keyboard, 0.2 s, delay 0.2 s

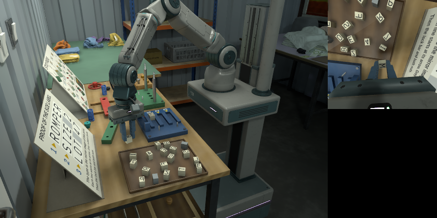R -131 487 745, 0 100 -1, -84 -1 -54, 21. Base. Camera 569, -1 46 89, 100 1 0

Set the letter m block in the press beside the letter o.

> d31 r1 w41 e3 x21
